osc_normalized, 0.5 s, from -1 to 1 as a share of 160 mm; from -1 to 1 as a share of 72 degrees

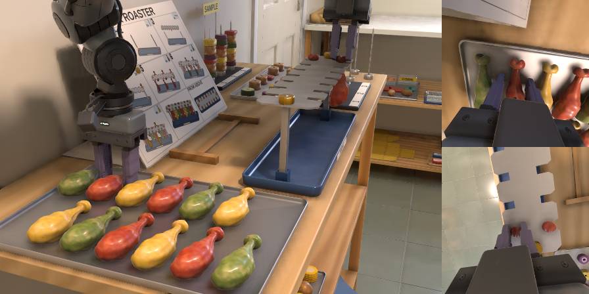R 205 -332 171, -4 34 -94, 99 10 -1, 21. L 441 162 21, 0 0 -100, -100 -5 0, 41. Base. Camera -89 808 397, 43 -83 -36, -89 -46 0

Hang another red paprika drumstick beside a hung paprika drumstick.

[0.003, 0.000, -0.002, 0.000, 0.000, 0.000, 0.30, -0.002, -0.002, -0.005, 0.000, 0.000, 0.000, 0.21, 0.000, 0.000, 0.000]
